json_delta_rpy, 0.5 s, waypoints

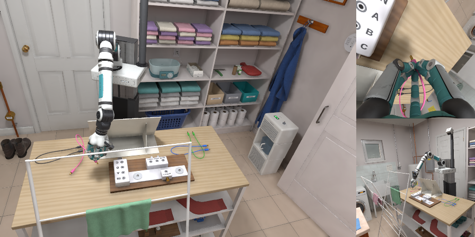R 702 147 141, 29 -17 -94, 4 -98 19, 9, tips 0 -11 145, 11 -4 144, 9 10 145, -9 10 145, -11 -3 145. Base. Camera 1565 613 1096, -82 -5 -57, -15 98 12

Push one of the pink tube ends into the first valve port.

{"arm": {"position": {"x": -10.2, "y": 108.5, "z": 1.7}, "rotation": {"roll": -22.9, "pitch": 1.9, "yaw": 13.4}, "grip": 0.00, "thumb": {"thumb_x": 0.0, "thumb_y": 2.4, "thumb_z": -1.5}, "index": {"index_x": -4.1, "index_y": 0.9, "index_z": -2.1}, "middle": {"middle_x": -5.2, "middle_y": -3.7, "middle_z": -3.0}, "ring": {"ring_x": 5.2, "ring_y": -3.6, "ring_z": -3.0}, "little": {"little_x": 4.0, "little_y": 1.1, "little_z": -2.0}}, "base": {"forward": -0.2, "left": -0.2, "turn_left": 0.0}}
